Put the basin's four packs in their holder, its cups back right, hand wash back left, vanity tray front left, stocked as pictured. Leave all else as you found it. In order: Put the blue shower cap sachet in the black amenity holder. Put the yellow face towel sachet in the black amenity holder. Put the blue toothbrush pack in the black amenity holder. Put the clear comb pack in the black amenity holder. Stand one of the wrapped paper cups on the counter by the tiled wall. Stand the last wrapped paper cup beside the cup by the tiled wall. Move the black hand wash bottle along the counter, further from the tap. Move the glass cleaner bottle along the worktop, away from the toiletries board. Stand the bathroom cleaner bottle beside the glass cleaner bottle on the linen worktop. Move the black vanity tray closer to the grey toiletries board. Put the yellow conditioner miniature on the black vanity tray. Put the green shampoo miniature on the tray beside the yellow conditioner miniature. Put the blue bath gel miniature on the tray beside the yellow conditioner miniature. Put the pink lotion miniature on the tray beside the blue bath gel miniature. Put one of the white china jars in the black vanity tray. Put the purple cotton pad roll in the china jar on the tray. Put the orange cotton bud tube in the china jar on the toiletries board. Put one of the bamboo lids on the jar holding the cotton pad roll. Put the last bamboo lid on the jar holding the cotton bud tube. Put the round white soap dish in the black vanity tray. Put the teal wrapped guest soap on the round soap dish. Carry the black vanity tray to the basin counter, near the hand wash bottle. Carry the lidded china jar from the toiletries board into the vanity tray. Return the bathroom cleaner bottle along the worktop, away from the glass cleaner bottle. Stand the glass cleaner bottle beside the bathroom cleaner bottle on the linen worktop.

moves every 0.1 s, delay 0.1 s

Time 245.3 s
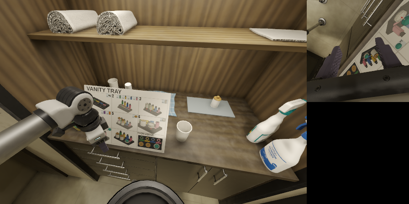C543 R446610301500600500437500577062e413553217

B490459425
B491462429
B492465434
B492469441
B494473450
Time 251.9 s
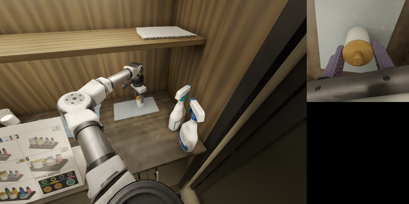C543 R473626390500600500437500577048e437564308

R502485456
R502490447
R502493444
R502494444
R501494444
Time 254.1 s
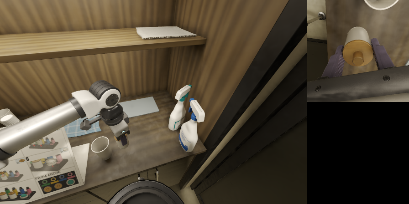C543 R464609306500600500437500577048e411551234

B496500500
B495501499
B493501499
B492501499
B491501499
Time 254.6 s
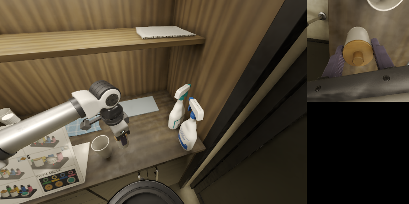C543 R464609306500600500437500577048e411551234

B490501499
B489501499
B489501499
B490501499
B490501499
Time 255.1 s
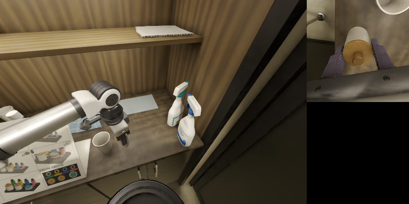C543 R464609306500600500437500577048e411551234

B491501499
B491501499
B493500499
B494500499
B495500499
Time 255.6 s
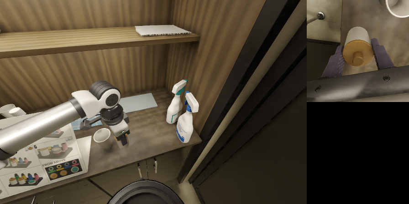C543 R464609306500600500437500577048e411551234

hold
B498500500
hold
B498501500
B497501499
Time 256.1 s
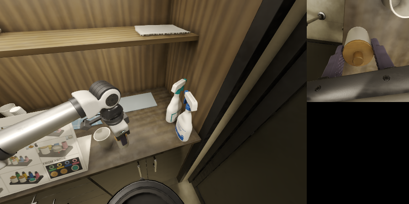C543 R464609306500600500437500577048e411551234

B495501499
B493500499
B492500499
B491501499
B490501499
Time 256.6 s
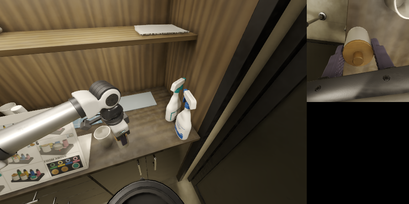C543 R464609306500600500437500577048e411551234

B490501499
B490501499
R500500500500500500504 B490501499
R500500500 B490501499
B490501499
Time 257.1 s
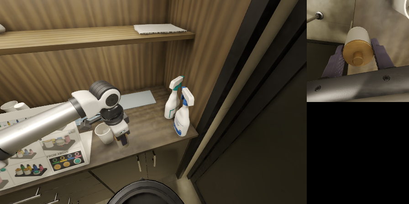C543 R464609306500600500437500577048e411552234

B491501499
B492501499
B494501499
B495500500
hold
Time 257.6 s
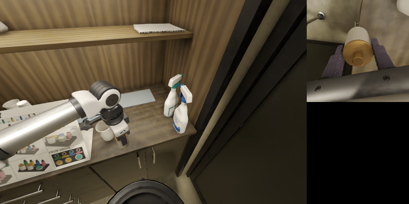C543 R464609306500600500437500577048e411551234

B498500500
B499502503
B500507513
B501514526
B501521539
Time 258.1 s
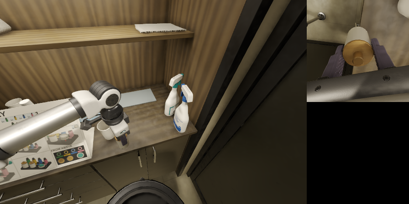C543 R464609306499600500437500577048e410551234

B500526550
B499531559
B499535567
B499538572
B499539576
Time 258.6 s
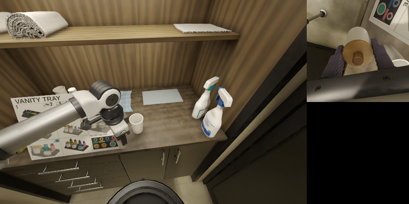C543 R464609306500600500437500577048e407552231

B499540577
B499539576
B499538573
B499535568
B499531561
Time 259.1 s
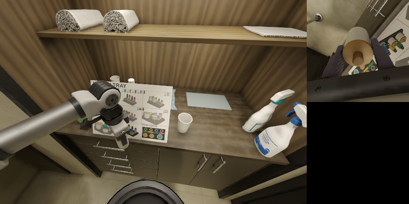C543 R464609306500600500437500577048e411552234

B500526551
B500521540
B500515529
B500508517
B502503507
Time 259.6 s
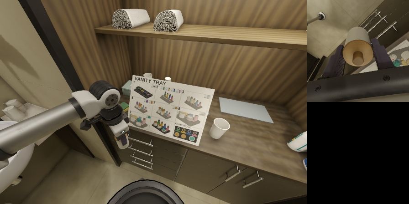C543 R465609306500600500437500577048e411552234

B506502508
B513504517
B520507529
B528510540
B534513549
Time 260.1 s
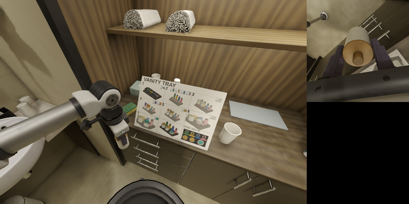C543 R464609306500600500437500577048e409552234

B540515557
B544517564
B548519570
B551521574
B554522578
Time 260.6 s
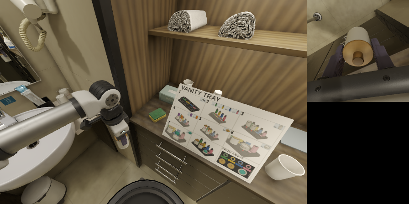C543 R464609306500600500437500577048e410552234

B555522580
B555522580
B554522579
B552521577
B550520573
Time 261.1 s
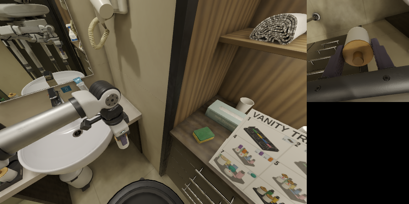C543 R464609306500600500437500577048e408552234

B547518568
B543516562
B537514554
B531512545
B525509536
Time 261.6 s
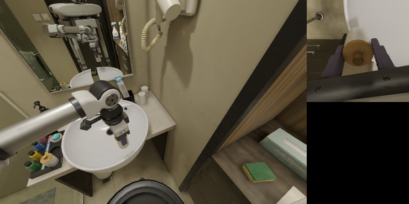C543 R464609306500600500437500577048e411551234

B518506526
B511504516
hold
hold
hold
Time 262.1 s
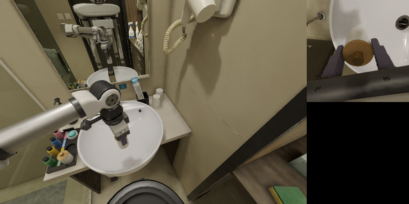C543 R465609306500600500437500577048e411551234

hold
hold
hold
hold
R486501504500499500500
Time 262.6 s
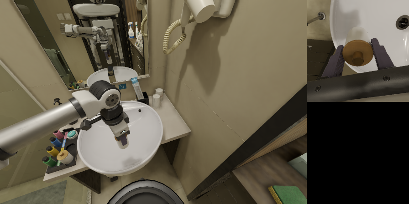C543 R464609306500600500437500577048e411551234

R470503508500497500500
R456504511500496500500
R448505512500495500500
R443505511500494500500
R442505510500492501500
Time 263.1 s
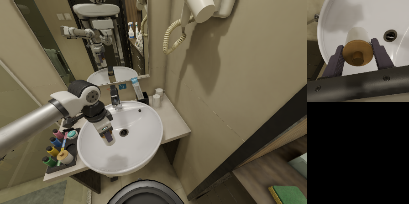C543 R439611312501600500430501571048e410557227

R442504508500491501500
R442503507500491501500
R441503506501492501500
R441504506501492501500
R442505506500491500500
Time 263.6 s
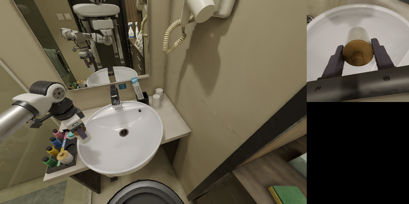C543 R411613314500600500421500561048e409561225

R443508507500491501500
R446516508500493501500
R451526509500495501500
R461538509
R471545509
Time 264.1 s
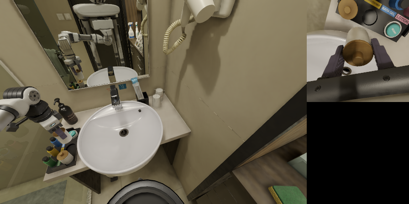C543 R385624318501600499414501551048e407568231

R481545508
R489540507
R494533504
R497526502
R500515501
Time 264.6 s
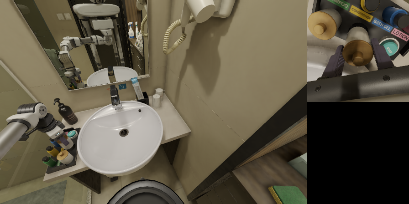C543 R379645320500600500414500551048e406578235

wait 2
R500499500
hold
R499501500
R499503499
R499505499
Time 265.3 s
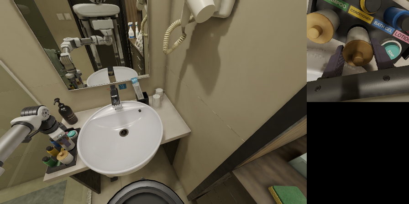C543 R379646320500600500414500551048e406579235

R500505500
R500505500
R500505500
R500505500
R500505500
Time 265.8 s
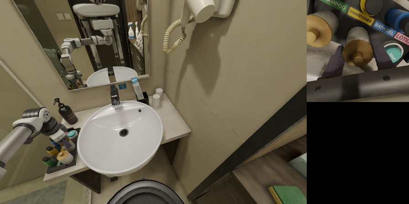C543 R379649320500600500414500551048e406580235

R500505500
R500505500
hold
hold
hold
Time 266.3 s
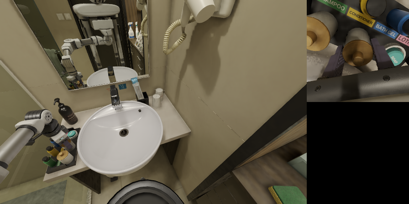C543 R379651320500600500414500551048e406581235

R500500500500500500510
R500500500500500500507
hold
hold
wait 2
R500492500
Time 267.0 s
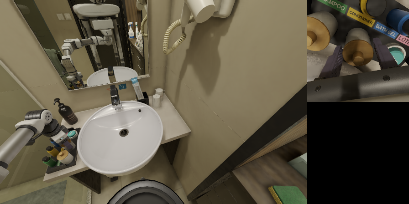C543 R379651320500600500414500551055e406581235

R500479500
R501464500
R502452500
R508447501501498500500
R518448501503496499500
